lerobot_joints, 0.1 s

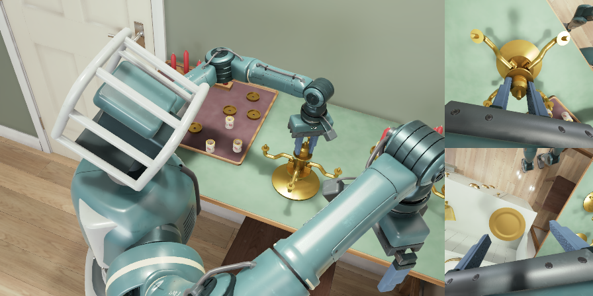R joints -13 144 42 74 -39 115 -156, 372 -305 473, 0 0 -100, 0 100 0, 110. L joints 96 41 -86 89 94 -98 138, 506 206 149, 0 1 -100, -100 2 0, 29. Torso joints 467. Base. Camera 58 -603 1040, 17 68 -71, 98 -20 4
{"right_j1.pos": -13.3, "right_j2.pos": 144.3, "right_j3.pos": 42.4, "right_j4.pos": 73.8, "right_j5.pos": -39.4, "right_j6.pos": 115.2, "right_j7.pos": -156.4, "right_grip.pos": 100, "left_j1.pos": 95.5, "left_j2.pos": 40.6, "left_j3.pos": -85.9, "left_j4.pos": 89.3, "left_j5.pos": 93.8, "left_j6.pos": -98.2, "left_j7.pos": 138.1, "left_grip.pos": 26, "t1.pos": 466.6, "forward.pos": 0.0, "left.pos": 0.0, "turn_left.pos": 0.0}

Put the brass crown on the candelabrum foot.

{"right_j1.pos": -13.3, "right_j2.pos": 144.2, "right_j3.pos": 42.4, "right_j4.pos": 73.8, "right_j5.pos": -39.4, "right_j6.pos": 115.2, "right_j7.pos": -156.4, "right_grip.pos": 100, "left_j1.pos": 94.5, "left_j2.pos": 40.8, "left_j3.pos": -86.1, "left_j4.pos": 89.6, "left_j5.pos": 93.1, "left_j6.pos": -97.3, "left_j7.pos": 138.2, "left_grip.pos": 0, "t1.pos": 466.7, "forward.pos": 0.0, "left.pos": 0.0, "turn_left.pos": 0.0}
